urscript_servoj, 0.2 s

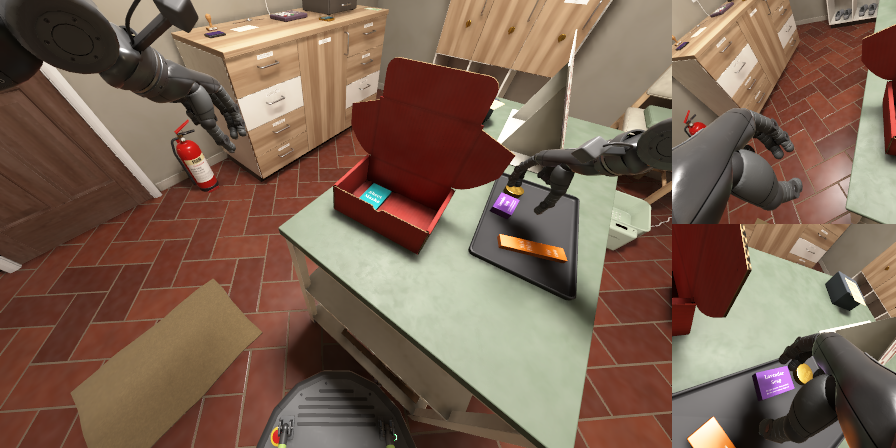R joints 105 79 -86 101 82 -64 19, 528 -421 95, -2 1 -100, 100 9 -1, 69, tips 15 5 125, 24 89 125, 6 89 126, -10 40 66, -21 39 60. L joints 136 54 -106 105 91 -64 60, 548 192 219, 1 -26 -97, -100 -1 -1, 31, tips 15 -23 125, 24 -70 125, 6 -70 126, -10 -41 66, -21 -39 59. Torso joints 170. Base. Head 0 41. Camera 167 -1 443, 62 0 -78, 1 -100 0
servoj([1.8363, 1.3836, -1.4968, 1.7700, 1.4281, -1.1143, 0.3314]) # right
rq_move(71) # right
set_thumb([0.015, 0.005, 0.125]) # right
set_index([0.024, 0.089, 0.125]) # right
set_middle([0.006, 0.089, 0.126]) # right
set_ring([-0.010, 0.040, 0.066]) # right
set_little([-0.021, 0.039, 0.060]) # right
servoj([2.3746, 0.9388, -1.8486, 1.8402, 1.5919, -1.1104, 1.0398]) # left
rq_move(172) # left
set_thumb([0.015, -0.023, 0.125]) # left
set_index([0.024, -0.070, 0.125]) # left
set_middle([0.006, -0.070, 0.126]) # left
set_ring([-0.010, -0.041, 0.066]) # left
set_little([-0.021, -0.039, 0.059]) # left
set_torso([0.170])
set_base([0.000, 0.000, 0.0000])
set_head([0.0052, 0.7158])

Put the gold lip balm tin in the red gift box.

servoj([1.8200, 1.2862, -1.5119, 1.5742, 1.3794, -1.0856, 0.3554]) # right
set_index([0.024, 0.090, 0.126]) # right
servoj([2.3761, 0.9394, -1.8477, 1.8407, 1.5932, -1.1118, 1.0395]) # left
rq_move(170) # left
set_little([-0.021, -0.039, 0.060]) # left
set_base([0.000, 0.000, 0.0004])
set_head([0.0032, 0.7169])
